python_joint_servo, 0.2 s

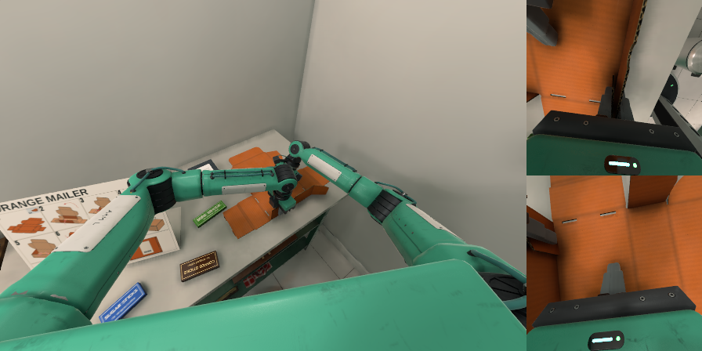R joints 47 29 -54 74 82 -87 -84, 615 -152 18, -23 45 -86, 90 44 -1, 0. L joints 69 0 -97 84 69 -82 22, 487 -134 32, 1 1 -100, -90 -43 -1, 10. Torso joints 745. Base. Head -9 49. Camera 132 -13 673, 65 -10 -75, -15 -99 0
right.servo_j([0.825, 0.513, -0.934, 1.294, 1.438, -1.518, -1.473])
right.gripper.move(0.000)
left.servo_j([1.211, -0.003, -1.685, 1.467, 1.211, -1.436, 0.387])
left.gripper.move(0.010)
torso.move(0.745)
base.move(0.000, 0.000, 0.000)
head.move(-0.152, 0.848)

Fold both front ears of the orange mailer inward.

right.servo_j([0.826, 0.513, -0.936, 1.299, 1.432, -1.518, -1.463])
left.servo_j([1.209, -0.004, -1.683, 1.470, 1.218, -1.435, 0.381])
left.gripper.move(0.000)
